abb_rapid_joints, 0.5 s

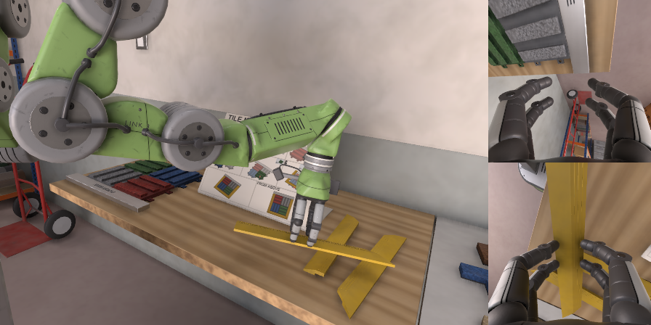R joints 25 -25 91 32 49 -136 1, 410 -359 870, -15 4 -99, 90 43 -12, 31, tips 18 -23 146, 18 24 147, -18 25 147, -18 -25 147. L joints 45 -35 63 90 38 -115 -18, 363 482 906, 28 28 -92, -95 22 -22, 54, tips 18 35 146, 18 -35 146, -18 -35 146, -18 35 146. Torso joints 713. Base. Camera -182 -581 1227, 80 52 -31, 56 -82 6
T_ROB_R: MoveAbsJ [25.0,-25.2,91.1,32.4,49.4,-136.3,0.6], vmax, fine, tool0;
T_ROB_R: g_MoveTo 31.1;
T_ROB_R: Set_thumb [18.3,-22.6,146.4];
T_ROB_R: Set_index [18.4,24.5,146.6];
T_ROB_R: Set_middle [-18.4,24.6,146.6];
T_ROB_R: Set_ring [-18.4,-25.4,147.0];
T_ROB_L: MoveAbsJ [45.4,-35.2,62.8,89.8,38.3,-115.1,-18.2], vmax, fine, tool0;
T_ROB_L: g_MoveTo 53.9;
T_ROB_L: Set_thumb [18.1,35.1,146.2];
T_ROB_L: Set_index [18.4,-34.8,146.4];
T_ROB_L: Set_middle [-18.4,-34.7,146.4];
T_ROB_L: Set_ring [-18.4,34.8,146.2];
Set_torso [712.6];
Set_base [0.0,0.0,0.0];

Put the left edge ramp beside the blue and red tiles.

T_ROB_R: MoveAbsJ [6.7,-37.5,96.3,40.3,53.8,-134.9,-0.8], vmax, fine, tool0;
T_ROB_R: g_MoveTo 16.3;
T_ROB_R: Set_thumb [18.3,-9.9,142.2];
T_ROB_R: Set_index [18.4,4.2,140.0];
T_ROB_R: Set_middle [-18.4,3.8,139.4];
T_ROB_R: Set_ring [-18.4,-3.9,140.1];
T_ROB_L: MoveAbsJ [45.5,-35.2,62.8,89.8,38.3,-115.1,-18.2], vmax, fine, tool0;
T_ROB_L: g_MoveTo 54.4;
T_ROB_L: Set_thumb [18.1,35.3,146.3];
T_ROB_L: Set_middle [-18.4,-35.1,146.5];
T_ROB_L: Set_ring [-18.4,35.2,146.2];
Set_base [0.2,-0.2,0.0];
